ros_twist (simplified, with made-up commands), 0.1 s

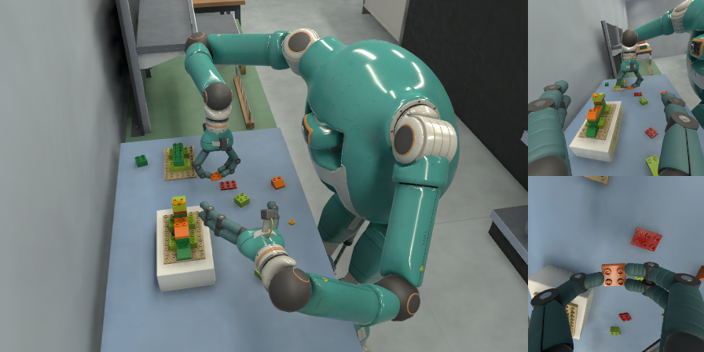R 381 -157 77, 13 9 -99, -99 -6 -13, 25, tips 0 -24 130, 12 19 131, -12 18 131. L 445 163 244, -5 -100 -7, -97 6 -24, 126, tips 0 75 145, 12 -74 147, -12 -74 147. Base. Camera 717 828 907, -34 -70 -63, -90 44 0

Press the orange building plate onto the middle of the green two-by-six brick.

right_twist: {linear: {x: 0.063, y: -0.275, z: 0.002}, angular: {x: -0.12, y: 0.08, z: -0.51}}
right_gripper: {position: 0.010}
right_thumb: {thumb_x: 0.000, thumb_y: 0.000, thumb_z: 0.000}
right_index: {index_x: 0.000, index_y: 0.000, index_z: 0.000}
right_middle: {middle_x: 0.000, middle_y: 0.000, middle_z: 0.000}
left_twist: {linear: {x: 0.000, y: 0.000, z: 0.000}, angular: {x: 0.00, y: 0.00, z: 0.00}}
left_gripper: {position: 0.126}
left_thumb: {thumb_x: 0.000, thumb_y: 0.000, thumb_z: 0.000}
left_index: {index_x: 0.000, index_y: 0.000, index_z: 0.000}
left_middle: {middle_x: 0.000, middle_y: 0.000, middle_z: 0.000}
cmd_vel: {linear: {x: 0.000, y: 0.000}, angular: {z: 0.00}}
